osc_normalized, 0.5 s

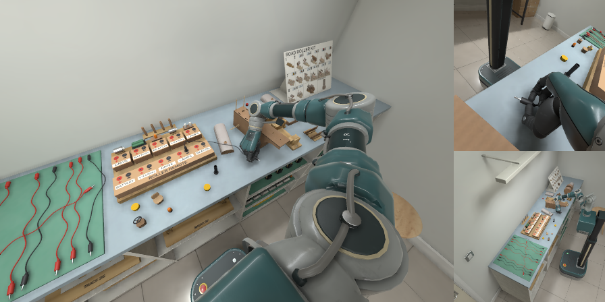R 375 -394 812, -27 -8 -96, -28 96 0, 0, tips 18 37 105, 19 58 107, 7 45 63, -10 43 56, -22 41 51. Base. Head -36 52. Camera 115 -50 1396, 50 -36 -79, -58 -81 0

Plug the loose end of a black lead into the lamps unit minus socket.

[0.222, 0.247, 0.542, -0.078, -0.280, -0.200, 1.00, -0.004, -0.024, 0.016, -0.007, 0.024, 0.012, 0.000, 0.000, 0.014, 0.001, -0.009, 0.012, 0.000, 0.000, 0.000, 0.000, 0.000, 0.000, 0.000, 0.000]
